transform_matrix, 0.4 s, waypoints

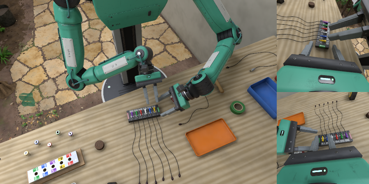R 471 -21 79, 81 -7 -59, -8 -100 0, 30. L 494 15 41, -6 -82 -57, -100 7 0, 68. Camera 890 -167 865, -52 11 -85, 28 96 -5
right matrix: 0.586 -0.083 0.806 0.471 -0.048 -0.997 -0.067 -0.021 0.809 0.001 -0.588 0.079; gripper: 0.030
left matrix: -0.042 -0.997 -0.060 0.494 -0.570 0.073 -0.818 0.015 0.820 0.000 -0.572 0.041; gripper: 0.068

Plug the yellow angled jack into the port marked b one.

right matrix: 0.584 -0.086 0.807 0.438 -0.050 -0.996 -0.070 -0.042 0.810 0.001 -0.586 0.111; gripper: 0.040
left matrix: -0.042 -0.997 -0.060 0.497 -0.569 0.074 -0.819 0.043 0.821 0.000 -0.571 0.093
